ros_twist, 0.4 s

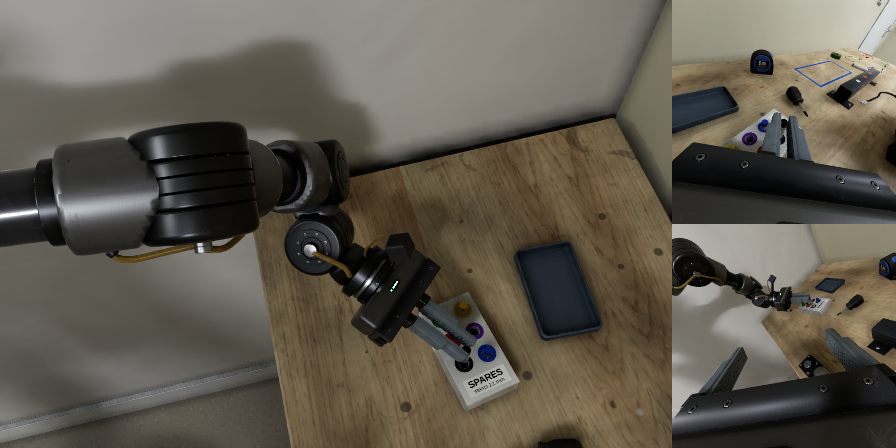R 493 -129 218, 28 91 -30, 85 -38 -35, 110. L 676 159 80, 64 -68 -35, -73 -68 0, 10. Camera 536 -90 855, 4 50 -87, 97 -21 -8

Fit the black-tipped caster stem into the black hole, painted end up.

right_twist: {linear: {x: 0.000, y: 0.000, z: 0.000}, angular: {x: 0.00, y: 0.00, z: 0.00}}
right_gripper: {position: 0.110}
left_twist: {linear: {x: 0.000, y: -0.001, z: -0.013}, angular: {x: 0.00, y: 0.00, z: 0.00}}
left_gripper: {position: 0.000}
